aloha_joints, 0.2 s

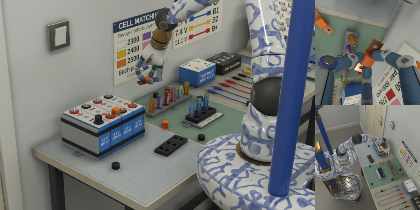R joints 47 33 46 106 -47 34 37, 590 -120 159, 37 -9 -92, 90 -21 39, 18, tips 0 -15 145, 16 8 145, -16 8 145. Torso joints 580. Base. Camera -502 1179 853, 57 -70 -43, -77 -63 2
[0.827, 0.583, 0.796, 1.843, -0.815, 0.594, 0.651, 0.13, 0.000, -0.015, 0.145, 0.016, 0.008, 0.145, -0.016, 0.008, 0.145, 0.580, 0.000, 0.000, 0.000]

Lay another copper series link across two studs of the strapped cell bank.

[0.708, 0.699, 0.864, 1.621, -0.720, 0.878, 0.513, 0.02, 0.000, -0.002, 0.137, -0.006, -0.001, 0.132, 0.006, -0.001, 0.132, 0.580, 0.000, 0.000, 0.000]
